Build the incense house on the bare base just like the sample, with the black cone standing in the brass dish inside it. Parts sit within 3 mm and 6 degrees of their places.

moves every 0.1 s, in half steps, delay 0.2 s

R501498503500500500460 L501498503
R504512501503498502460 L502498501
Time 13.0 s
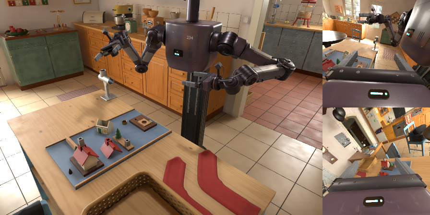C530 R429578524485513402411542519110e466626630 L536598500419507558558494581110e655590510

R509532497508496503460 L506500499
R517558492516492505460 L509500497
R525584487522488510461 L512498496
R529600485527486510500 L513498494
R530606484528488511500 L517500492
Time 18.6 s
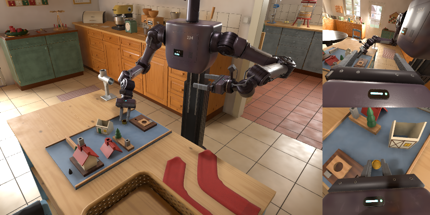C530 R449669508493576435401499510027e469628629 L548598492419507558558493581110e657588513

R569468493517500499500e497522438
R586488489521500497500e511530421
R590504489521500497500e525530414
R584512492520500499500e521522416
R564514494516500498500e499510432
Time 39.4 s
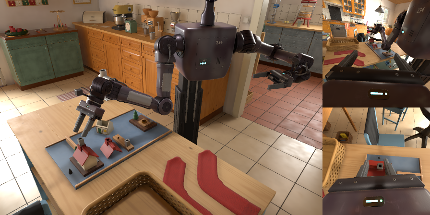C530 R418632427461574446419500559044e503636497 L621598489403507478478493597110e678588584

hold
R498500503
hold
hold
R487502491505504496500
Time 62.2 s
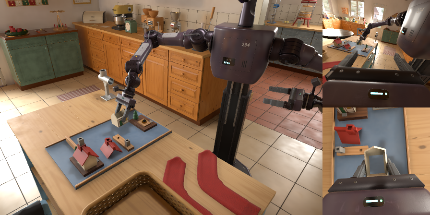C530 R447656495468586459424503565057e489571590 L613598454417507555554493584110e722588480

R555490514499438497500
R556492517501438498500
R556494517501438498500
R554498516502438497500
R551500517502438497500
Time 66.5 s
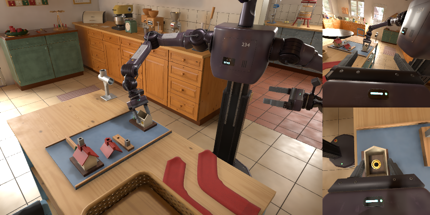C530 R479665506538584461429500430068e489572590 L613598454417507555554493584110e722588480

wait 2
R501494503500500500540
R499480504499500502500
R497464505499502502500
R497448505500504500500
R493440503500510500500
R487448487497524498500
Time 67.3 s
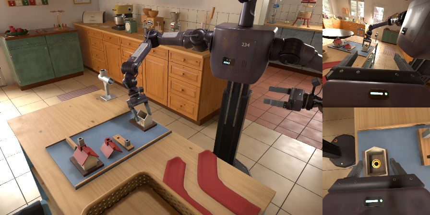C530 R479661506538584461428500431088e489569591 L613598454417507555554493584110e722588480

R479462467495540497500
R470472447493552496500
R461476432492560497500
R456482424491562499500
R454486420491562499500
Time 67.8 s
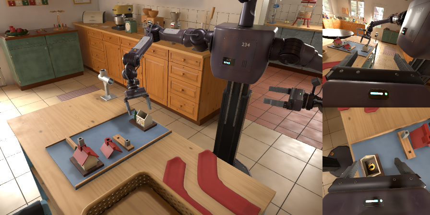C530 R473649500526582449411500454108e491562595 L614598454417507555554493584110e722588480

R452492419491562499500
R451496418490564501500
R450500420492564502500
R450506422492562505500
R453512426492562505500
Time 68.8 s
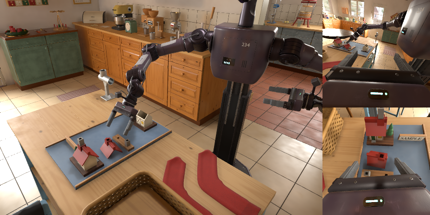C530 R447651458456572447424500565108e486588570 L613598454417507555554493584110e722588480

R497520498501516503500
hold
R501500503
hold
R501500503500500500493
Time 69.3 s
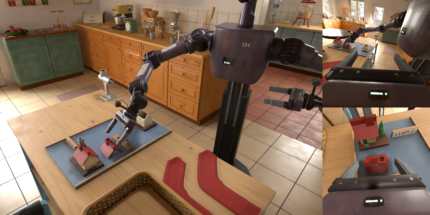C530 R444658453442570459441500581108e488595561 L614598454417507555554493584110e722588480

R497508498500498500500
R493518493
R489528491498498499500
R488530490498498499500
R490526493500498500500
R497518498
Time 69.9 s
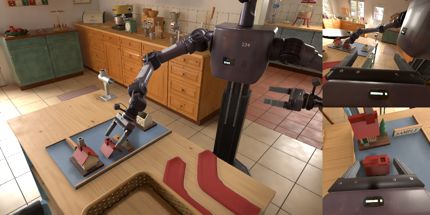C530 R442662452443570458440500580101e489597559 L614598454417507555554493584110e722588480

hold
hold
hold
R502500501
R502500501500500500478
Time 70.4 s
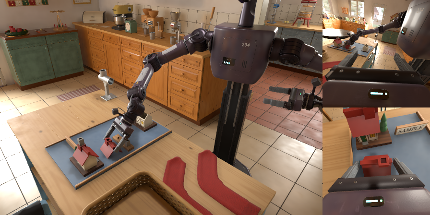C530 R441666451443571457440500580101e490598557 L614598454417507555554493584110e722588480

hold
hold
hold
hold
hold
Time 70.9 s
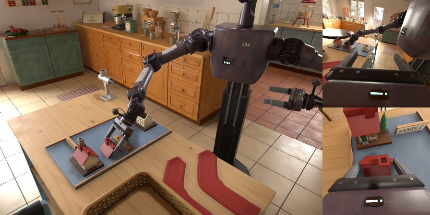C530 R441666451443571457440500580089e490598557 L614598454417507555554493584110e722588480

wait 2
R501480503
R501458506
R507436514
R517422525500498500500
R528418542502498501500
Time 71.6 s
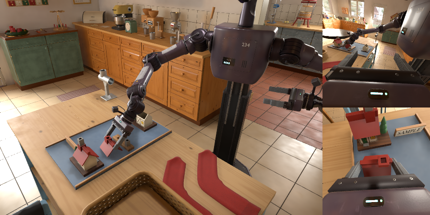C530 R441662451443570457440500580087e489597558 L613598454417507555554493584110e722588480

R538426558503496502500
R545440570
R550452578502496501500
R554464583503494502500
R556476586503494502500
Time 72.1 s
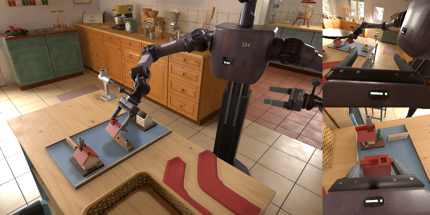C530 R449643463444570456437498578087e486587572 L614598454417507555554493584110e722588480

R558486588503494502500
R559494589504494501500
R558504588503494502500
R558514588503494502500
R555528581503494502500
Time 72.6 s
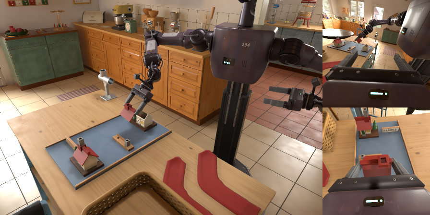C530 R464636486445570455433495574087e489568592 L614598454417507555554493584110e722588480

R546538568502494501500
R530538546
R515534524
R505520510
R501506503
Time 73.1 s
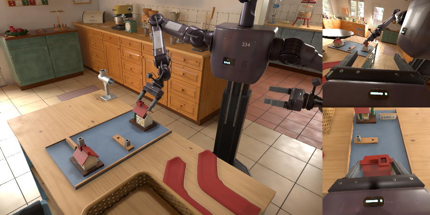C530 R477644505446570454430492571087e496549600 L614598454417507555554494584110e722588480

hold
hold
hold
hold
R501502503
R503506502501500503500
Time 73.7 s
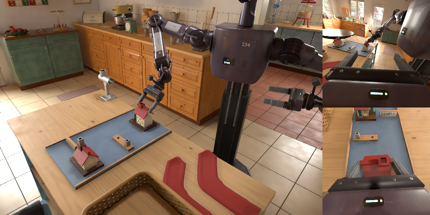C530 R478647506446570454430492571087e495549599 L614598454417507555554493584110e722588480

R503508502
R502508501
R502506501
R503502499
R503500499498500499500
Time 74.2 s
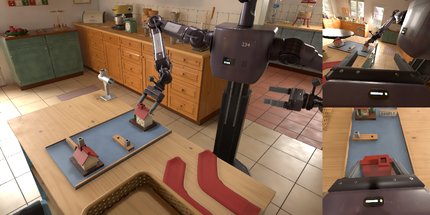C530 R478649506445570454430491571087e495551599 L614598454417507555554493584110e722588480

R503500499496500495500
R502502501494500494500
R501502503494500494500
R501504503495500497500
R501506503495500497500
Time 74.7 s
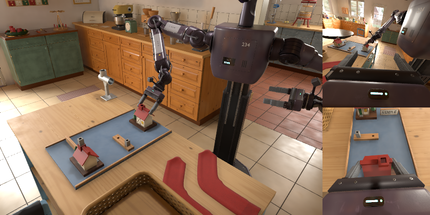C530 R478649506447570453430495571087e495551599 L614598454417507555554493584110e722588480

R501508503
R501508503
R502508501
R501506503
R501504503
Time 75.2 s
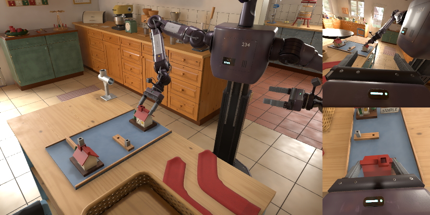C530 R478651506449570450430499571087e495551598 L614598454417507555554493584110e722588480

hold
hold
R501500503500500500512
hold
hold
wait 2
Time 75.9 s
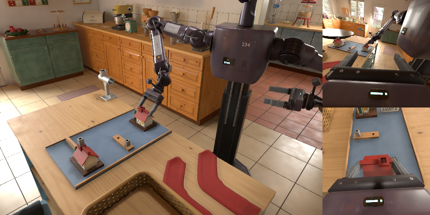C530 R478653506449570450430499571087e494552598 L614598454417507555554493584110e722588480

hold
R502498501
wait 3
R504482505
R507464507e515472514
R509452508
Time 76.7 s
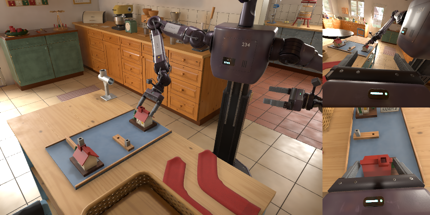C530 R478653506449570451430499571099e494552598 L614598454417507555554493584110e722588480

R508450505
R499470483
R488494456
R475512432
R469520415
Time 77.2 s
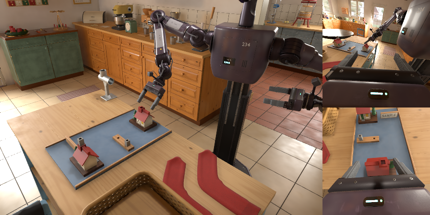C530 R479642506449570450430499571099e498545601 L614598454417507555554494584110e722588480

R470526411499502497500
R470528411
R471532412500502500500
R471534412
R471536417
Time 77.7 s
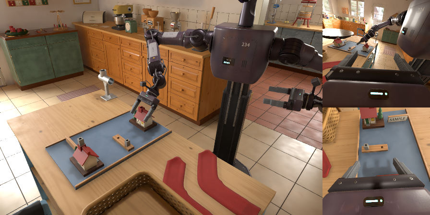C530 R471648483449571451430500572099e489572590 L613598454417507555554493584110e722588480

R474538426
R482532448
R489524469
R494512487498502499500
hold
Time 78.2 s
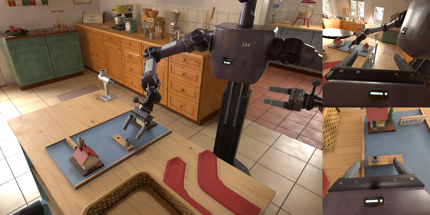C530 R464659462449571451431499572099e489593573 L613598454417507555554493584110e722588480

R501498503
hold
hold
hold
R497508498500498500460
R492518495499498502460
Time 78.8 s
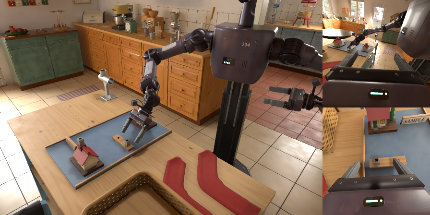C530 R463660460449571451431500573099e489594571 L614598454417507555554493584110e722588480

R488526492499500502460
R488528492
R493524493
R497516498500500500460
R501508503500500500461
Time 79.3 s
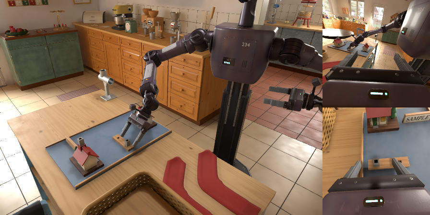C530 R461666458449571451431500572085e490596569 L614598454417507555554493584110e722588480

hold
hold
hold
hold
R500498500
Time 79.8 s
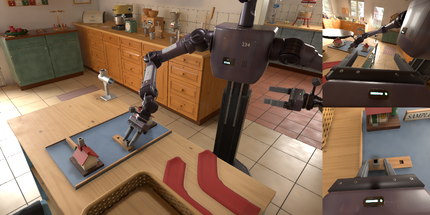C530 R460668458449571451431500572035e490597568 L614598454417507555554493584110e722588480

hold
hold
hold
R502498501500500500479
hold
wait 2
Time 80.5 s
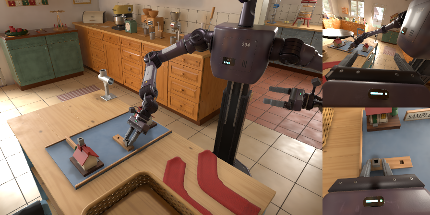C530 R460668457449571451431500572032e490598568 L614598454417507555554493584110e722588480

hold
hold
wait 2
R501480503
R502460508
R506444528499500497500
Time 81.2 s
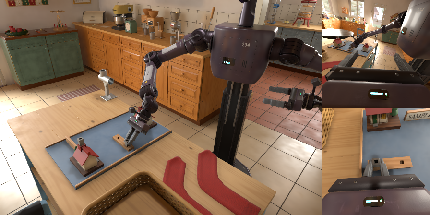C530 R460668457449571451431500572019e490598568 L614598454417507555554493584110e722588480

R514434552501500496500
R519434574500500493500
R522440588501498491500
R523446596501498491500
R525450597501500491500
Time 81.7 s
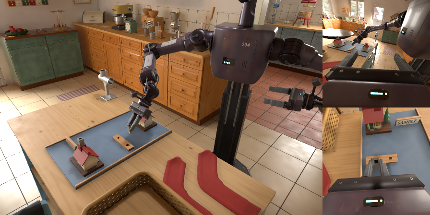C530 R463652470452572451431503572019e488587578 L614598454417507555554493584110e722588480

R526456600501500491500
R526460600500498488500e540372564
R526468600500498488500
R524480595499500490500
R520498572500500493500
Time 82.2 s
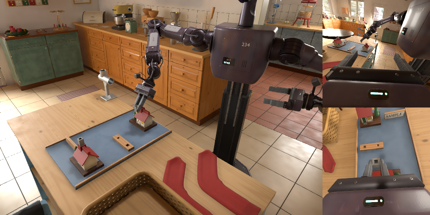C530 R470640496459577451430509571019e493556598 L613598454417507555554493584110e722588480

R510510543
R504512519
hold
R501500503
hold
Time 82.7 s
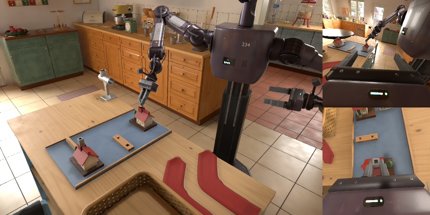C530 R474640510462578451431511571019e503538604 L614598454417507555554493584110e722588480

hold
hold
R502500501498500499500
R502504501
R502506501
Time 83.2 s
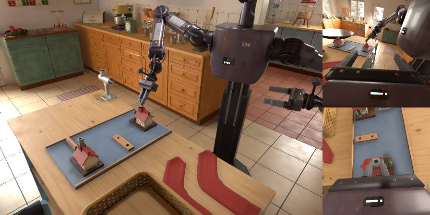C530 R474640510462578451431512571019e503538604 L614598454417507555554493584110e722588480

R502506501
R499504502
R496502502
R497500501499500504500
R502500501500500512500
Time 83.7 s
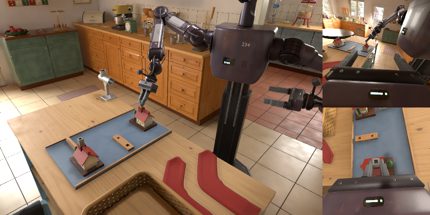C530 R473642510462578450431512571019e503539604 L614598454417507555554493584110e722588480

R503502502501500517500
R504502501500500519500
R504504501499500516500
R503506502500500512500
R503506502
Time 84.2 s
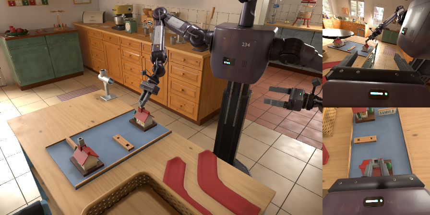C530 R474642510453573450430503571019e501540603 L614598454417507555554493584110e722588480

R503508502
R502506501499500502500
R502502501
hold
hold
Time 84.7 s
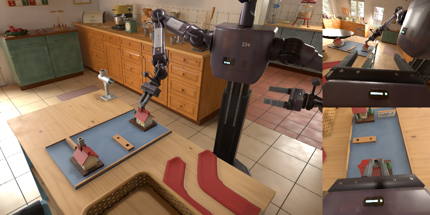C530 R474644510450571450430501571019e500543602 L614598454417507555554493584110e722588480

R501500503500500500512
hold
hold
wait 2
R502498501
hold
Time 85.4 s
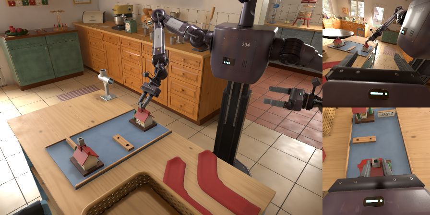C530 R474644510450571450430500571031e500543602 L614598454417507555554493584110e722588480

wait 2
R503480502
R504462505501500498500
R506450506502500497500
R505448510506500494500
R500458529517498485500
R492470552526498474500
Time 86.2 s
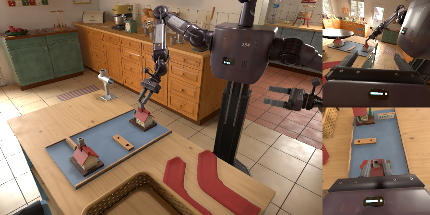C530 R475638510451572451430501571031e504537604 L613598454417507555554493584110e722588480

R483472577527500472500e547460516
R479470594521502478500e562456521
R475468598508502491500
R472468594494500506500e595478545
R473470582481498519500e604510560
